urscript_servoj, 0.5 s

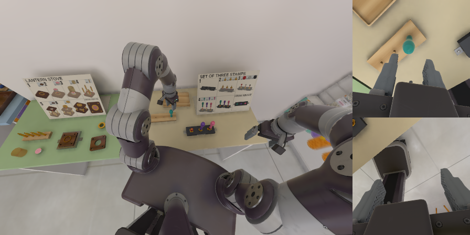R joints 20 -14 23 123 0 47 -20, 295 -271 276, 1 0 -100, 0 -100 0, 94. L joints 3 16 30 101 1 32 -31, 421 204 153, 1 -1 -100, -46 -89 0, 43. Torso joints 786. Base. Camera 4 22 785, 47 17 -87, 33 -94 0
servoj([0.3405, -0.2451, 0.4035, 2.1424, 0.0035, 0.8274, -0.3431]) # right
rq_move(0) # right
servoj([0.0486, 0.2807, 0.5318, 1.7566, 0.0187, 0.5637, -0.5423]) # left
rq_move(138) # left
set_torso([0.786])
set_base([0.000, 0.000, 0.0000])

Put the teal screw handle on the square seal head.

servoj([0.3395, -0.2450, 0.4035, 2.1424, 0.0022, 0.8274, -0.3413]) # right
servoj([0.0520, 0.3624, 0.5795, 1.7273, 0.0000, 0.4621, -0.4879]) # left
set_base([0.000, 0.000, 0.0004])
